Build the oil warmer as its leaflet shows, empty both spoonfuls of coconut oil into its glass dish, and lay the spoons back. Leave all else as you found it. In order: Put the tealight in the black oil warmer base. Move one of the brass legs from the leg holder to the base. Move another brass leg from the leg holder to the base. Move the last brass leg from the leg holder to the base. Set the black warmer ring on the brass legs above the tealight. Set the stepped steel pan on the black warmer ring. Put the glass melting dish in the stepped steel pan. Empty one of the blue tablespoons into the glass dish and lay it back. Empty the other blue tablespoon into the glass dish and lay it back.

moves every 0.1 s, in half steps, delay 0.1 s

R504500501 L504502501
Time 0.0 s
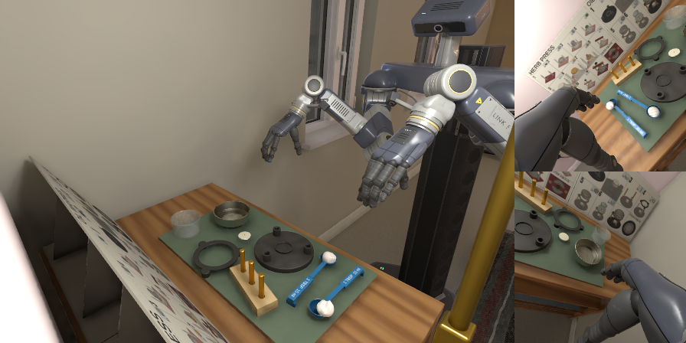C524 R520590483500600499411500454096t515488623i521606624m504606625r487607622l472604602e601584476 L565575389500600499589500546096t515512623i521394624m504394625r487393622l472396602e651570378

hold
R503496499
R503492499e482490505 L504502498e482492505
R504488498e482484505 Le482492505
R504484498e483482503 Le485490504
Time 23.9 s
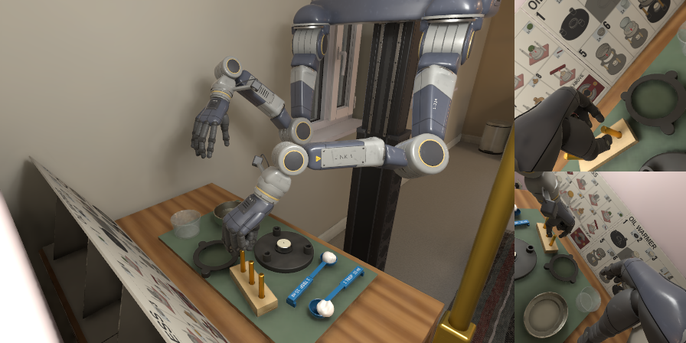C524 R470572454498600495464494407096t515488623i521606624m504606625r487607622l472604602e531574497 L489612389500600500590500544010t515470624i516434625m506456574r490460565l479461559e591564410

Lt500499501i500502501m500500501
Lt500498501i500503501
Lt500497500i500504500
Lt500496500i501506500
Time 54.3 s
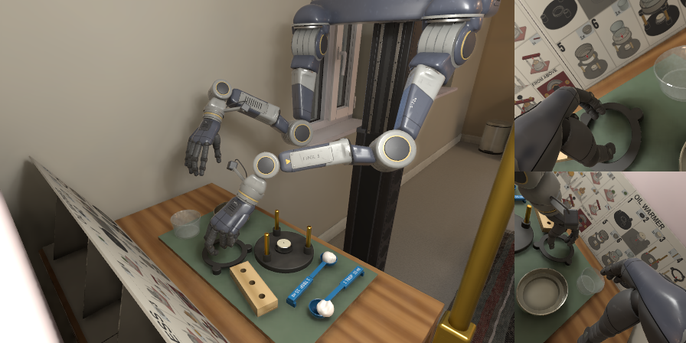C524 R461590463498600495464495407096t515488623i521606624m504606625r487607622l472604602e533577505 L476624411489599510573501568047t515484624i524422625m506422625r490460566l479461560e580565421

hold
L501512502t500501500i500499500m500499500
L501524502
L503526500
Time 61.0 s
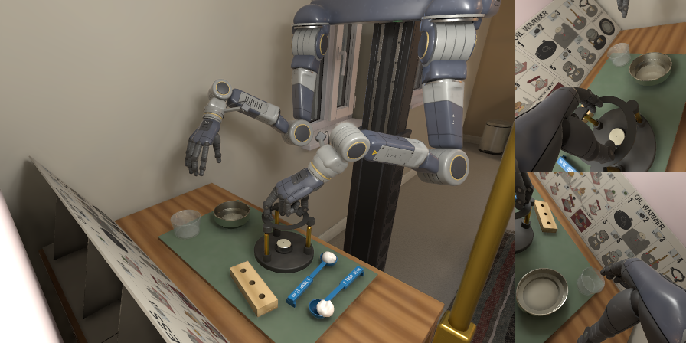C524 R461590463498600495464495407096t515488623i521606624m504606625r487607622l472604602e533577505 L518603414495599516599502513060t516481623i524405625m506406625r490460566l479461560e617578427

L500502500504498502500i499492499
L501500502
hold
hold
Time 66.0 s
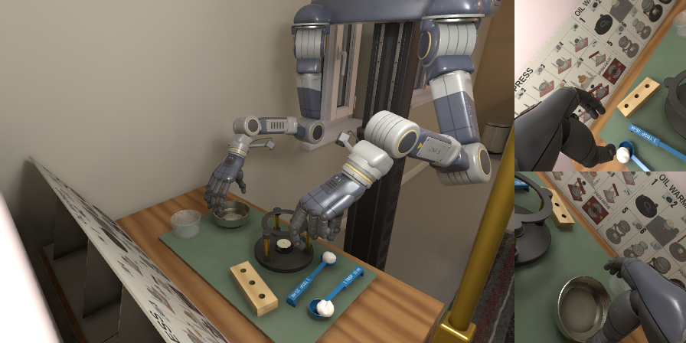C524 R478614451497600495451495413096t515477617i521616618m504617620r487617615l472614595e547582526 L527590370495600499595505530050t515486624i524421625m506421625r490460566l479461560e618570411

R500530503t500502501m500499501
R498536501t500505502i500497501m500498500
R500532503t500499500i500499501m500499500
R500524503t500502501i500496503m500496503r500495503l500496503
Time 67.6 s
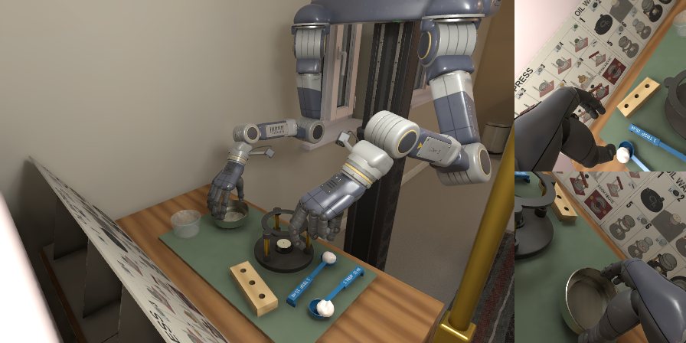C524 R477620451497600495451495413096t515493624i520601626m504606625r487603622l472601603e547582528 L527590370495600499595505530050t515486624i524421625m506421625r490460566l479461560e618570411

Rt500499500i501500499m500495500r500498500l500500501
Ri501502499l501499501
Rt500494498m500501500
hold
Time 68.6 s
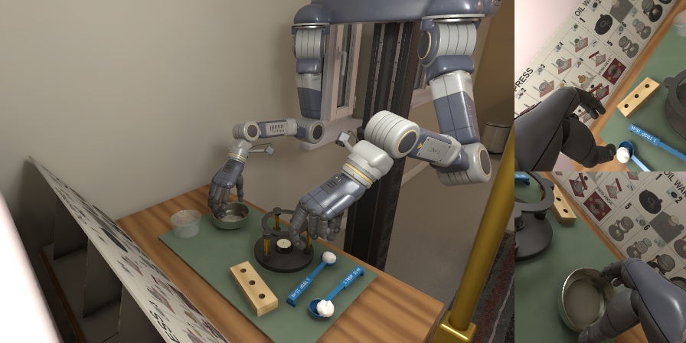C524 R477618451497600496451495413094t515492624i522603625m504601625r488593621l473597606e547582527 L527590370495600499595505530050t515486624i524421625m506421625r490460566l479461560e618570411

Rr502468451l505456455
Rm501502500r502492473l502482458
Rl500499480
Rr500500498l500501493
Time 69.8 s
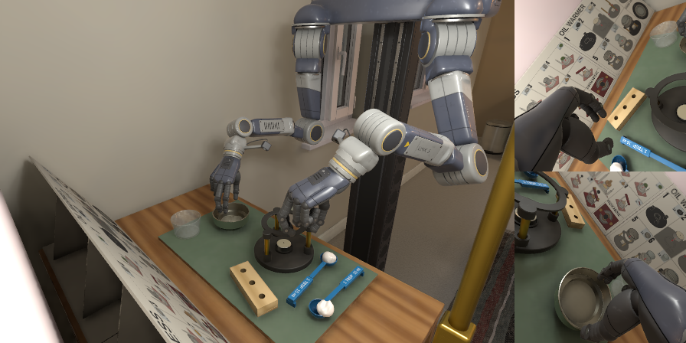C524 R476616452496600493470492405075t515502625i523592625m506592625r490540566l478539560e546582524 L521590380493600498599507514033t515476624i524428625m506427625r490460566l479461559e616570412

R491496511497464505500t500512500i500487500m500488500 L474510550495524504500t500497500m500504500
R493498511497464505500t500511500i500488500m500488500 L474510550495524504500t500494499i500503499m500503499r500500499l500500499
R492496509497466505500t500509500i500488500m500488500 L473510549497524503500t499500500i501500500m500501500r500501500l501500500
R492496509498466504500t500509500i500493500m500495500 L473510549497522503500t500496500i500502500m500502500r500501499l500500499
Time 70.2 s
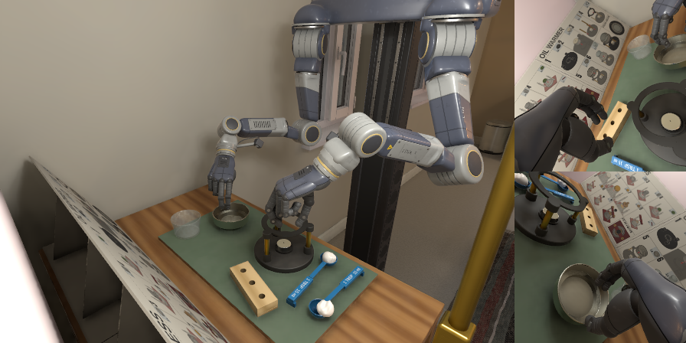C524 R474616454494599489496489401045t515516625i524577625m506576625r490540566l478539560e543581518 L515592391490599496599510496026t515474624i524433625m506433625r490459566l478461560e614571413

R492498509498464504500t500503500i500495500m500495500 L473510549497522503500t501489497i499505499m500506498r500500497l500500498e488494492
R492498512498464507500t500503500i500497500 L473510549497524503500t500501500i500500501m500499500r499500500l500500501
R492498512498466507500i500499500m500498500 L473510549497524503500i500498501r500500501l500500501
R492498509498466504500t501507499i500497500m500497499r500500498l501501498 L474510550497522503500
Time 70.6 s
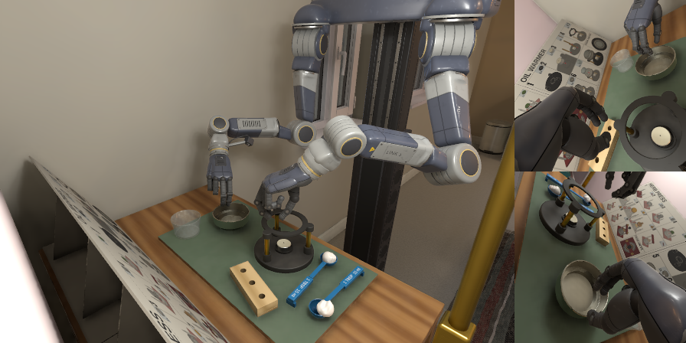C524 R472615456493599486523488403030t515523625i524568625m506568626r490540566l478539560e537580512 L509595401488599496597511478016t516467623i523436625m506436624r490460564l479461558e611570411

R492498509498466504500t500501500i500499500m500499500r500500499l501500500 L473508549495522504500
R492496509497466505500t500501500 L473508549495524504500
R492496509497466505500i500501500m500501500r500500501 L473510549497524503500
R492498509498468504500 L475510547497522503500
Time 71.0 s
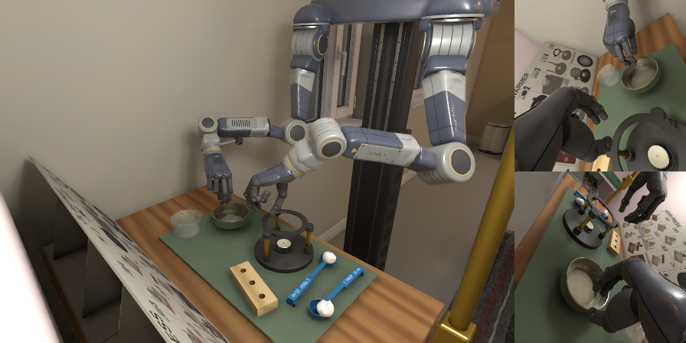C524 R470615458493598482548487413025t515526624i524567625m506567625r490540566l479539560e529577507 L502597411485599495591512461026t515474624i524433626m506432625r490460566l478461560e607569411

R494498508498472504500 L475510547497522503500
R495500507498478504500 L473510549497524503500
R498500504500486503500 L473510549498524504500
L476510549498524504500
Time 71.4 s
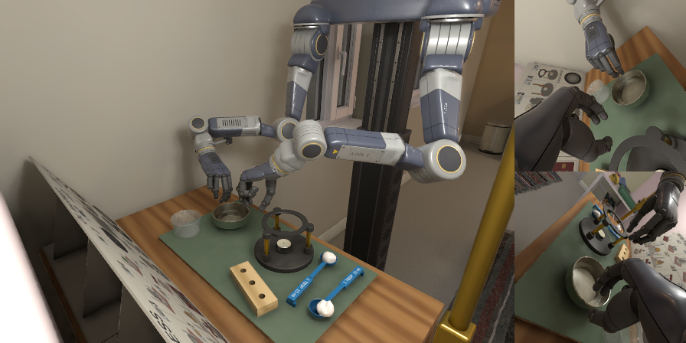C524 R468615459494598479565488425026t515526624i524567625m506567625r490540566l479539560e523575505 L496600422483598496583512445026t515474624i524433626m506432625r490460566l478461560e600567410

L476510549497522503500e466484494
L475514547495522504500
L475524545497522503500
L480542538497518503500
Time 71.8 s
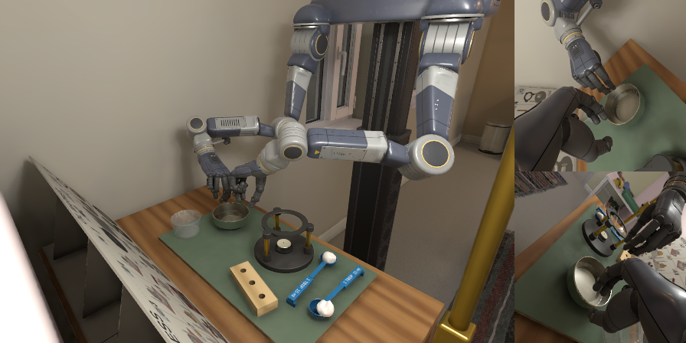C524 R468615459494598479567488427026t515526624i524567625m506567625r490540566l479539560e522575505 L490603432480598496572512431026t515474624i524433626m506432625r490460566l478461560e593564409

L486550527498512501500
L494548515500506503500
L501536504
L504518502500502500500
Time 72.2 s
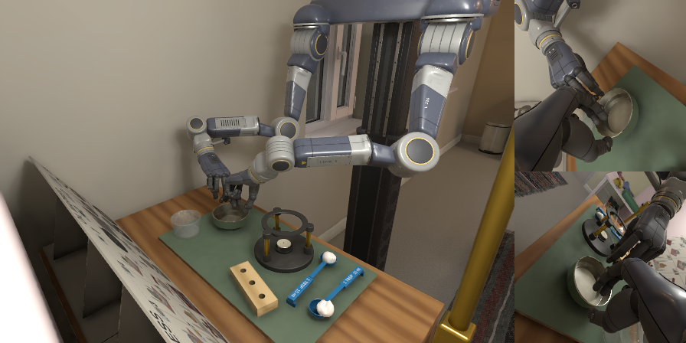C524 R468615459494598479567488427026t515526624i524567625m506567625r490540566l479539560e522575505 L486613438479598497564512424026t515474624i524433626m506432625r490460566l478461560e588564413

hold
hold
hold
R504510502t500502500i500499500 L504508499i500502499
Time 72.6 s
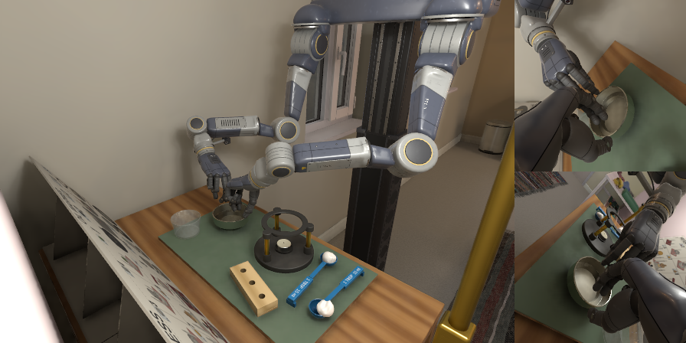C524 R468615459494598479567488427026t515526624i524567625m506567625r490540566l479539560e522575505 L486615438479598497564512424026t515474624i524433626m506432625r490460566l478461560e588565413

R504520502t500506499i500497500m500498500r500500499l500501499 L507520499t501495499i500504499m500502499r500500499l501500499
R504528502t500502500i500498500r500501500 L506528500t500498500i500501500m500502500r500500501l501500500
R503528500t500504499i500498499m500498499r500500499l500500499 L506528500t501496500i500501500m500502500r500500499
R503526500t500498500i499500500m500499500r500500501l500500501 L504526502t501490498i499504499m500504499r500500498l500499498
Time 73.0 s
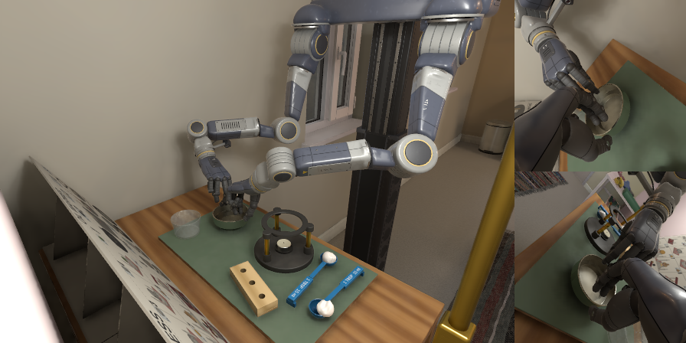C524 R468619459494598479567488427020t515530624i524565625m506566625r490540566l479539559e523575505 L487619438479598497564512424021t515471624i524436625m506434624r490460566l479461559e588566414

R503520500t500502500i500496500m500497500 L503522500t500499500i500501500m500501500r499500500l500499500
R503512500t500502501m500496501 L503512500t500494498i500504499m500504499r500500499l500500499
R503506500i500496500m500496500 L503504500t499501502i501502501m500503501r500500502l500501502
Rt500504500i500496500m500495500r500500499 Li500503501r500500501
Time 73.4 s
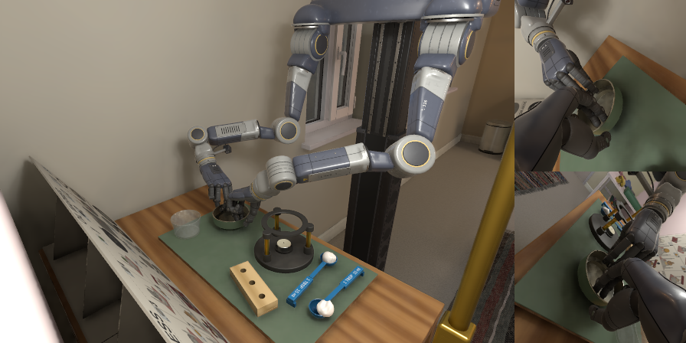C524 R468624459494598479567488427016t515531624i524562625m506563625r490540567l479539560e523575506 L487624438479598497564512424014t516466623i523438625m506436624r490460565l479460559e588566416

Rt500505500i500496500m500495500 Lt500500502i500503501m500503501l500500501
Rt500505500i500495500m500495500 Lt500496500i500505500m500504500
Rt500505500i500495500m500495500 Lt500494500i500506500m500505500
Rt500505500i500495500m500495500 Lt500494500i500506500m500505500
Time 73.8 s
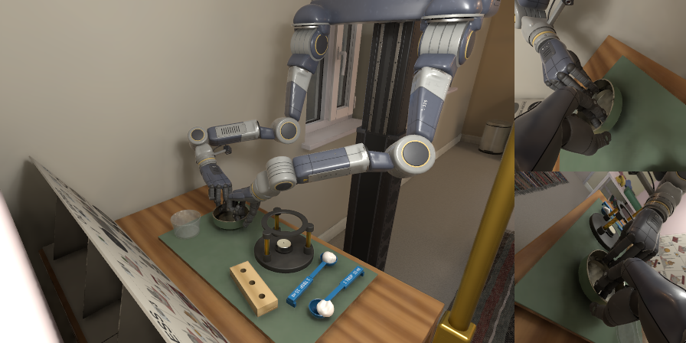C524 R468624459494598479567488427006t515536625i524557625m506557625r490540566l479539560e523575506 L487624438479598497564512424008t515465625i524442626m506441625r490460566l478461560e588566416

Rt500505500i500500499m500500499 Lt500495500i500501499m500505500
Rt500502499i499498499m500498499l500500499 Lt500496498i499505498m500502499
Rt501510496i498493498m499494497r500500499l500500498 Lt501488495i498509497m499505497r500499498l501500498
R501492502t502518492i498488496m499488495r500500497l500500497 L503492500t502479490i497513495m499509494r500500497
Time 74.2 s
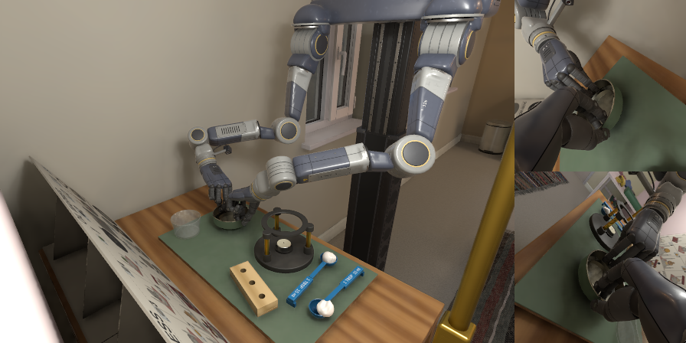C524 R468624459494598479567488427001t515540625i524556625m507556625r490540566l479539560e523575506 L487624438479598497564512424000t515460625i524445626m506445626r490460566l478461560e588566416

R501478502t502523489i497486494m499486493l501500497 L503480500t503477489i497514494m499511494r500500497l501500497
R501470502r500500497 L503470500t503478490i497515494r500500497
R501468502r500500497l501501498e498496488 L504468499r500500497l501500497
R501474502l501500498 L504476499r500500497
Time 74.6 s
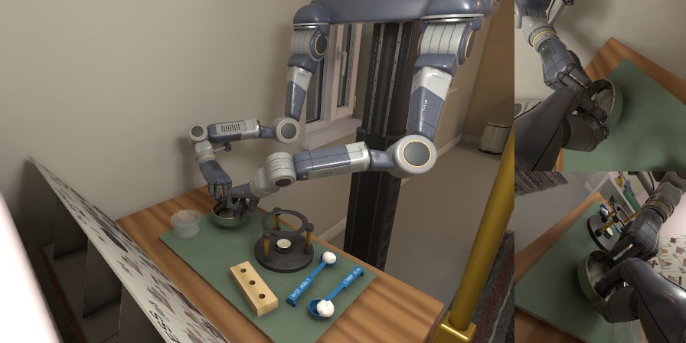C524 R468621459494598479567488427000t516542623i523554625m508554625r490540563l479539557e523575506 L487621438479598497564512424000t516458623i525446626m506445625r490460563l479461557e589566415

Ri498487495r500500497l500500498 Lt502478490i495514494r500500497l500500498
L503498500500500500500r500499497l500500498
Rt501521490r500501497l500500498
R501498502 Lr500499498l500499498
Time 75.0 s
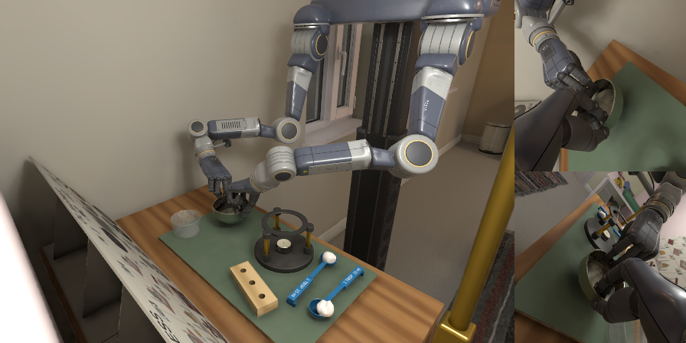C524 R468618459494598479567488427000t516542623i523554625m509554625r490540559l479540554e523575505 L487618438479598497564512424000t516458624i525446626m506445625r490460559l479461554e589566414

R501490502l500501498 L504490499e499494490
R503476500r499501499 L504476499
R502454499 L505456496r500499499l500499499
R504434499 L507434496
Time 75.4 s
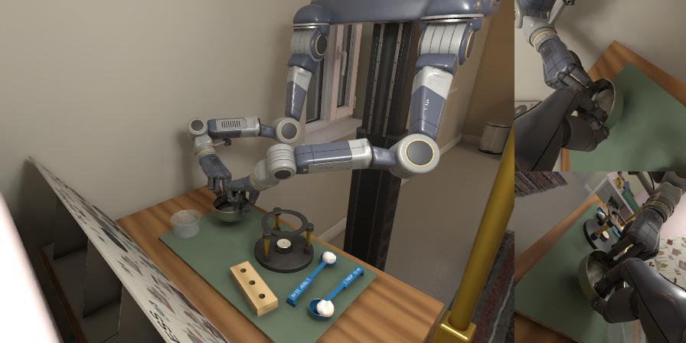C524 R468616459494598479567488427000t516542623i524554626m509554625r490541557l478541552e523575504 L487615438479598498564512424000t516458623i525446626m506445625r490459557l478460552e589565413

R512424493m497487493r500501499l500501499 L515424490
R523424481 L524424479r499499499l500499500
R535434468 L539436465
R549452456 L552454453
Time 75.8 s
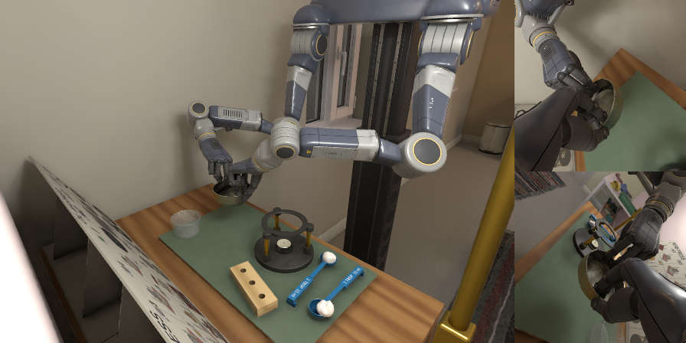C524 R471601457494598479567488427000t517542623i524554626m509554625r490542556l478542551e523574502 L489601436479598497564512424000t516458623i525446626m506445625r490458556l478459551e591563409

R558472448 L561474446e548504483
R563486444 L565488443e552506487
R565496443 L566496442e553510495
R563498444 L566498442e550510500
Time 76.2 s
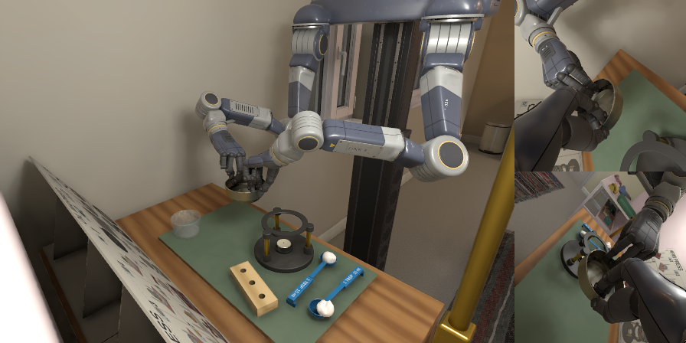C524 R482594446494598480567489427000t517542623i524554626m509554625r490542556l478542551e529575501 L501594425478598497564512424000t516458623i525446626m506445625r490458556l478458551e601565406

R564500446 L565500443e548508501
R564500446i497488495m496486492r500501499 L565500443t501479490i495515493r500499500
R561500446 L565500443
R560500447 L562500443
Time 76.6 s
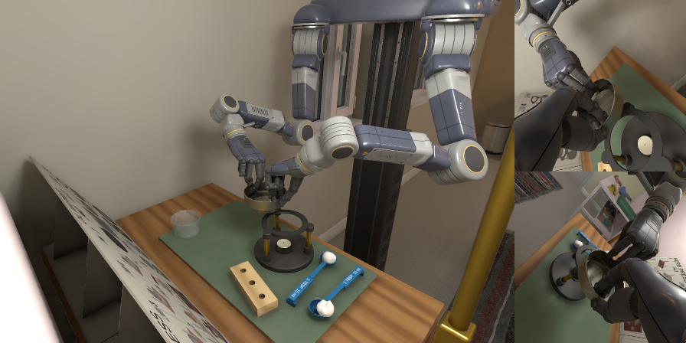C524 R496594434494598479567489427000t517542623i524554626m509554625r490542556l478542551e535576501 L515594413478598498564512424000t515458623i524446626m506445625r490457556l478458551e612567407

R551506458 L551504455
R532514473e515500496 L532514470
R515516490 L515516487
hold
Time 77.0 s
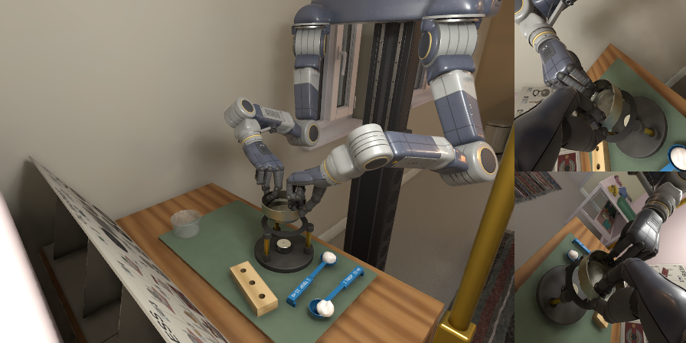C524 R506596424494598480567489427000t517542623i523554626m509554625r490543555l478542551e538577501 L525596403478598498564513424000t514457623i522446626m506445625r490457556l478458551e619568409

R500502503 L501500502
hold
R500500503
R498504504 L501502502
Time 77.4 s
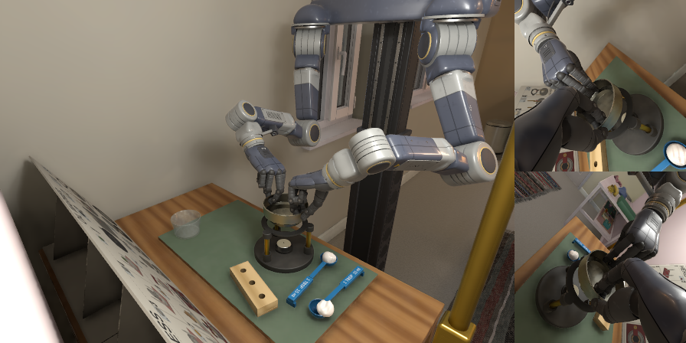C524 R507597423494598479567488427000t517542623i523554626m509554625r490543555l478542551e539577501 L526597402479598498564512424000t514458623i522446626m506445625r490457556l478458551e619569409

R498512507 L501510504
R498518507 L500518506
R500518506 L500518503
R498518504 L501518502
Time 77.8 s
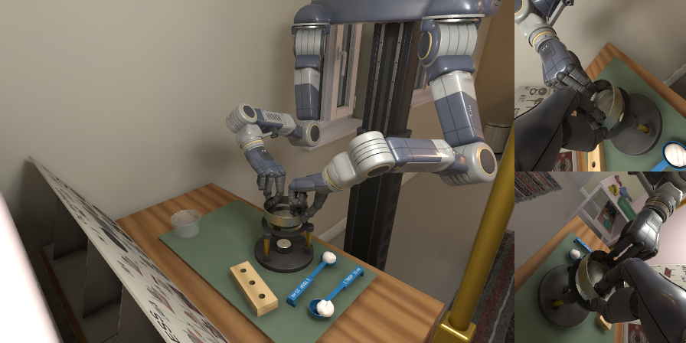C524 R507599424494598479567488427000t517542623i523554626m509554625r490543555l478542551e539577502 L526599403479598498564512424000t514458623i522446626m506445625r490457556l478458551e619569410

R500518503 L501518502
R501516504t500511496i499494498m497492496 L500514500t502490496i500508497m500506497
Rt500499500i500499500m500499500 L500508500t500501500i500501500m500501500
R498504504t500498500i500501500m501501500 Lt500501500i499499500m500499500
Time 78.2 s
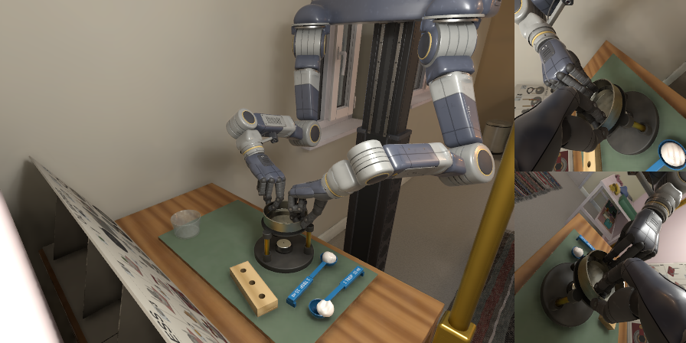C524 R507603424494598479567488427000t517542624i523554626m509554625r490543555l478542551e540578504 L526603403479598498564512424000t514458623i522446626m506445625r490457556l478458551e619570411

Rt500497500i500502500m501502500 Lt500502500i499497500m500497500
Rt500497500i500503499m500503499 Lt500503500i499497500m500497500
Rt500492500i500508499m500508499r500499502l500499501 Lt500509500i500491500m500492500r500501502l500501501
R501498502t499492500i500509499m500509499r500498506l501497503 Lt500509501i501492499r500500504l501502505
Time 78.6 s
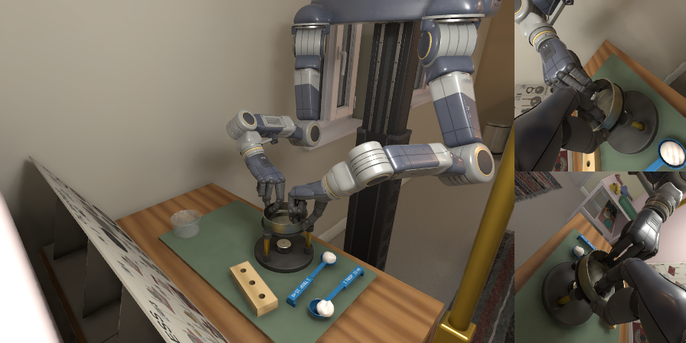C524 R507604424494598479567488427003t517539624i523557626m510557625r490543555l478542551e540578504 L526603403479598498564512424003t514460623i521442626m506442625r490457556l478458551e619570412

Rt499493500i500506500m498505500r500499504l501498505 Lt501507501i502495499m500496500r500501504l500501503
Rt499496501r500497504 Lt501504501r500503504l501502503
Rm498499501r500499505l500500502 L500498506r500503504l501502503
R501498502i500499500l500500502 Lr500501505
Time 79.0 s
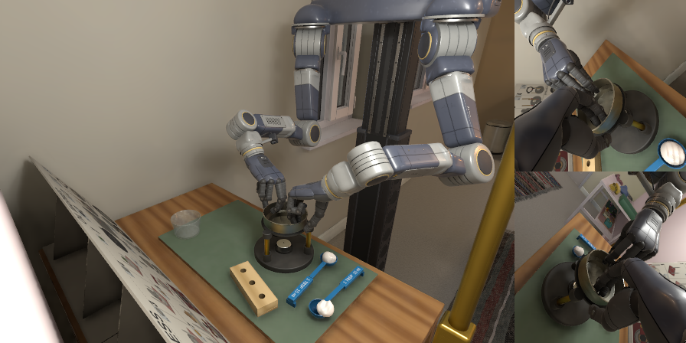C524 R507603424494598479567488427019t516530624i523565625m508565625r490541561l479539555e540578504 L526603403479598498564512424019t515469624i523435625m506435625r490459561l478460555e619570412

Rm499500500r500501503
Rr500500502l500500502 Lr500500502l500500501
Rr500500501 Lr500500501l500500501
R501496502l500500502 L500496503
R503482503 L501482504l500499501
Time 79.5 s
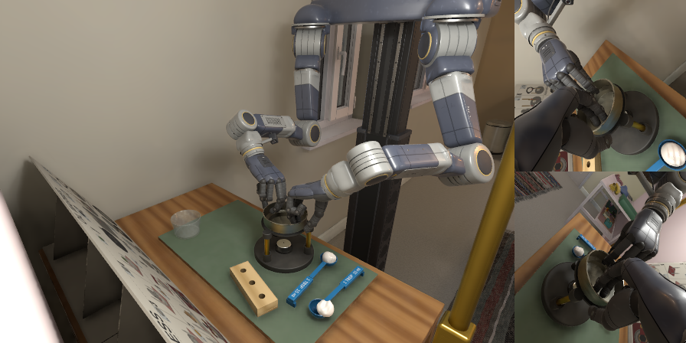C524 R507603424494598479567488427020t515529625i523564625m507564625r490540566l478539558e540578504 L525603403479598498564512424020t515470625i523435625m506436625r490460566l478462558e619570412

R498466504l501500501 L501464502
R484456506502508499500 L502452493500498497500e497480471
R464458510503520497500t500496500i500504500m500504500 L500452482500496494500t500504500i500497500m500496500
R436484514503534495500t500488500i500513500m500512500 L499476462501492489500t500505500i500496500m500495500
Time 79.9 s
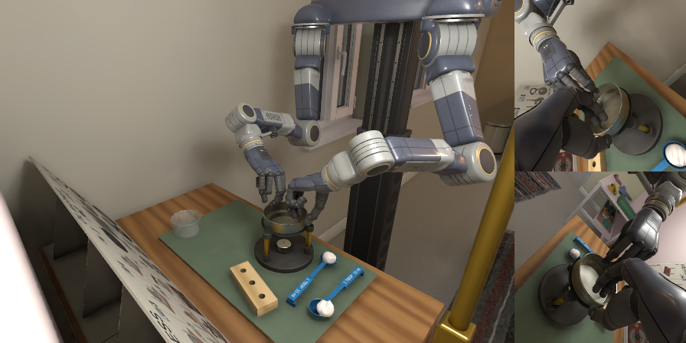C524 R505597424494598480565488425020t515529625i523564625m507564625r490540566l479539559e539577502 L526597402479598498564512424020t515470625i523435625m506436625r490460566l478461559e619568409

R413514521505546493500t500480500i500520500m500520500 L498504442504488483500
R402530523506552492500t500475499i500524500m500524500 L499520433505486481500
R402532523506554492500t500473499i500525500m500526500 L500528438503486482500
R402530523506554492500t500480499m500520500 L500542450503488485500
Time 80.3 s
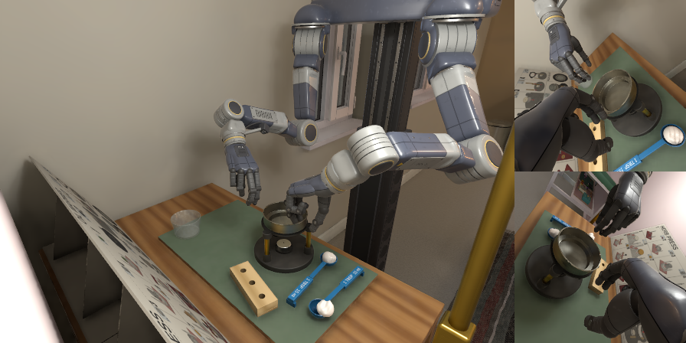C524 R488598428494599486538489408059t515510625i524585626m507585625r490540566l479539559e536576500 L526596391491600499571506430029t515475625i523431625m506431625r490460566l478461559e615562401

R402528523505554493500t500488499e483488480 L499554462502490490500
R403528524506554495500i500504499 L500562479500494494500
R404530523508552494500 L502564493
R406530522508550494500 L503558500
